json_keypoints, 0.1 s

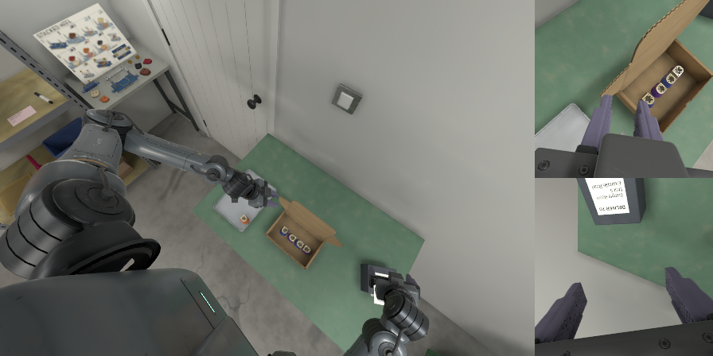R 461 -263 272, 53 -2 -85, -53 77 -35, 94. L 369 186 236, 44 -44 -79, -71 -70 0, 30. Base. Camera 199 42 986, 26 28 -92, 73 -68 0
{"right": {"points": [396.9, -260.7, 373.3, 490.9, -306.9, 291.6, 430.4, -218.8, 251.7]}, "left": {"points": [316.4, 238.4, 330.5, 351.0, 168.6, 235.9, 386.3, 203.5, 236.0]}, "base": [0.0, 0.0, 0.000]}

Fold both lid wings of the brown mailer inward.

{"right": {"points": [412.0, -227.2, 363.1, 502.7, -256.8, 270.7, 418.4, -188.3, 236.2]}, "left": {"points": [316.7, 238.9, 330.9, 351.4, 169.1, 236.3, 386.7, 204.0, 236.4]}, "base": [-0.2, 0.2, 0.000]}
